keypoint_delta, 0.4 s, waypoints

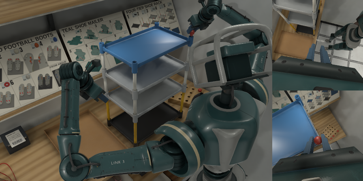R 281 524 1210, -27 79 55, 90 0 43, 25. L -134 613 771, 39 83 39, 66 4 -75, 18. Base. Camera 1127, 0 60 80, 100 1 0

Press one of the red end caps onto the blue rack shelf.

R499525501523500511478500489 B500500500
